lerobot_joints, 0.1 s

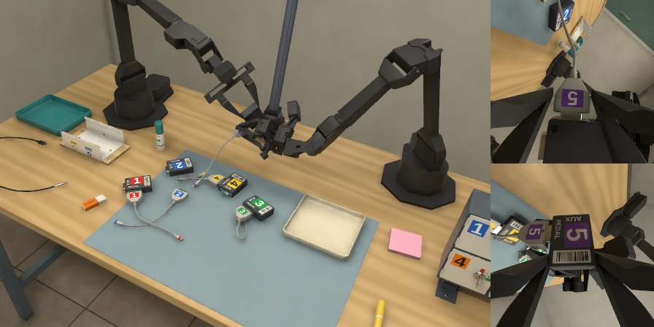R joints 69 -2 108 -161 -33 -161, 196 -14 204, 8 70 -71, -64 59 50, 49. L joints 58 18 120 125 55 158, 210 -24 142, -18 -98 -13, 54 -20 81, 47. Camera 1156 304 828, -74 -25 -62, -35 94 4
{"right_j1.pos": 69.0, "right_j2.pos": -2.3, "right_j3.pos": 107.5, "right_j4.pos": -160.8, "right_j5.pos": -32.8, "right_j6.pos": -161.2, "right_grip.pos": 74, "left_j1.pos": 57.7, "left_j2.pos": 18.2, "left_j3.pos": 120.4, "left_j4.pos": 124.7, "left_j5.pos": 54.7, "left_j6.pos": 158.0, "left_grip.pos": 71}

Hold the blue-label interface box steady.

{"right_j1.pos": 69.0, "right_j2.pos": -2.3, "right_j3.pos": 107.5, "right_j4.pos": -160.8, "right_j5.pos": -32.8, "right_j6.pos": -161.3, "right_grip.pos": 59, "left_j1.pos": 56.7, "left_j2.pos": 17.3, "left_j3.pos": 121.7, "left_j4.pos": 123.3, "left_j5.pos": 55.6, "left_j6.pos": 158.2, "left_grip.pos": 71}
